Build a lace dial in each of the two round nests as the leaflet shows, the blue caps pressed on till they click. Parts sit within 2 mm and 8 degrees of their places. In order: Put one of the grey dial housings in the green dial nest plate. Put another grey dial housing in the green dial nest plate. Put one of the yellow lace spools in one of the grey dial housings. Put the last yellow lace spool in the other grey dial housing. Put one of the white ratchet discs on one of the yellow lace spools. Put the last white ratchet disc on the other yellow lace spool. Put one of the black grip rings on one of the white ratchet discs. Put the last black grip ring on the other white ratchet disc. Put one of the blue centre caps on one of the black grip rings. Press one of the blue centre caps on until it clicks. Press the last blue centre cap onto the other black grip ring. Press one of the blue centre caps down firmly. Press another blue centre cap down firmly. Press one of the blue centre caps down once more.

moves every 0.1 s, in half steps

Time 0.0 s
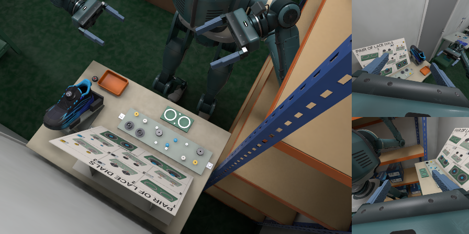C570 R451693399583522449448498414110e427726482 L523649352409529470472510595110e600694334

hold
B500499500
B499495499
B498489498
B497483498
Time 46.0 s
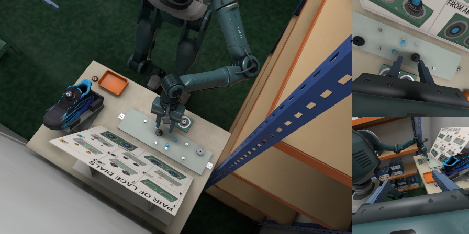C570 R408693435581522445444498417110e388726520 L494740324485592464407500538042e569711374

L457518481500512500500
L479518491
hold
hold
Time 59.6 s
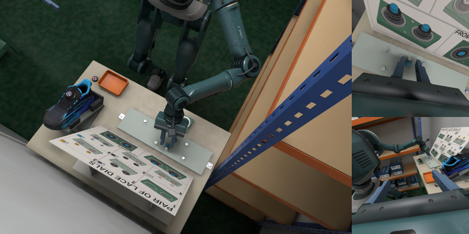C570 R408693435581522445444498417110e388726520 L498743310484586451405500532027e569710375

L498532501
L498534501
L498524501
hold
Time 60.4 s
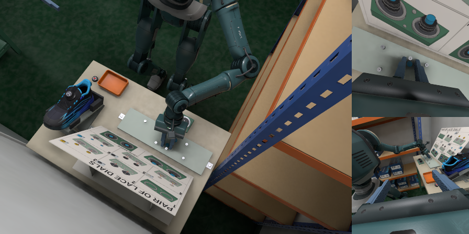C570 R408693435581522445444498417110e388726520 L498749310484586451405500532018e569713376

hold
hold
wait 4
L500492500
L500482500
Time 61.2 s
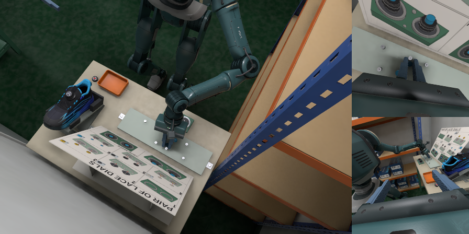C570 R408693435581522445444498417110e388726520 L498749310484586451405500532013e569712376

L501462504
L501450519
L504460554500502500500
L507482586500504500500
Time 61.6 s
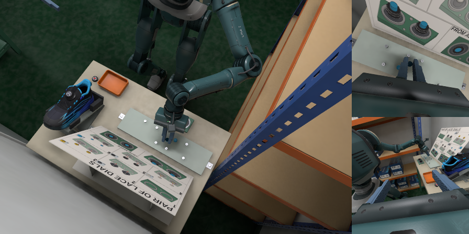C570 R408693435581522445444498417110e388726520 L498740315483586451405500532013e572710375

L510496603500506500500
L508500605501506502500
L506504587503504500500
L505508565502504499500
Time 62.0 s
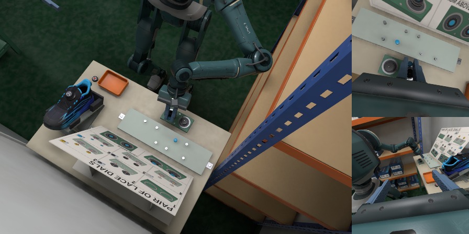C570 R408693435581522445444498417110e388726520 L500739336481585451407500536013e581709380

L503516539502502499500
L502520520
L501514509
hold
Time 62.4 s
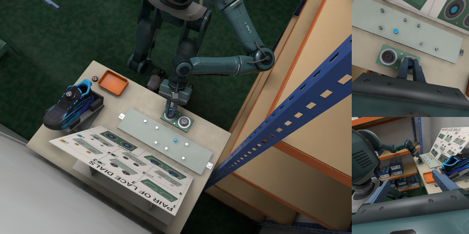C570 R408693435581522445444498417110e388726520 L501743341481586452407500537013e583710382

hold
hold
L499502498
L499504498
L500506500
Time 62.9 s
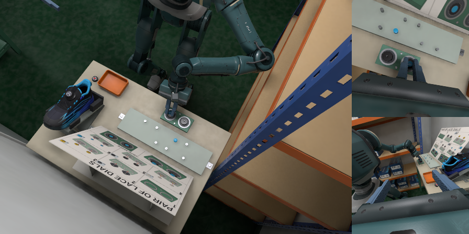C570 R408693435581522445444498417110e388726520 L501743341481586452407500537013e583710382

L501508502
L500508500
L500508500
hold
